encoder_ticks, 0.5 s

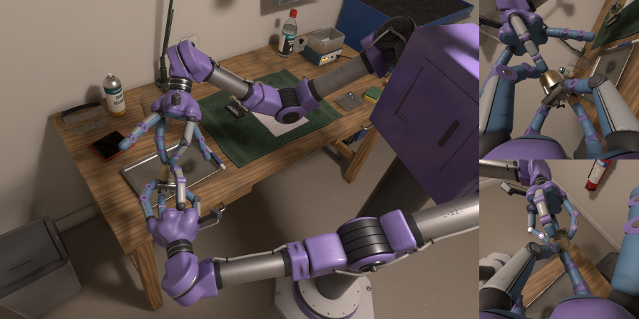R joints 38 13 87 99 -122 119, 713 -173 296, 30 68 -67, 57 -69 -44, 7, tips 0 -11 179, 146 0 157, -1 16 180, -146 0 157. L joints 52 -9 30 -127 101 123, 729 -121 247, -3 -100 -1, -95 3 -31, 38, tips 0 26 175, 60 0 179, -3 -32 179, -59 0 178. Camera 782 438 993, -27 -61 -75, -95 30 10
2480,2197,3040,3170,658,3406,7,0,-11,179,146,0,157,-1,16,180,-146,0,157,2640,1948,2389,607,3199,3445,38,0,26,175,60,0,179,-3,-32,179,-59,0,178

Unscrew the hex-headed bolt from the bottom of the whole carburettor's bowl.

2476,2184,3034,3148,670,3393,0,0,-6,176,141,0,162,0,6,175,-142,0,161,2641,1941,2394,610,3200,3448,23,0,-1,160,59,0,179,1,21,135,-59,0,178
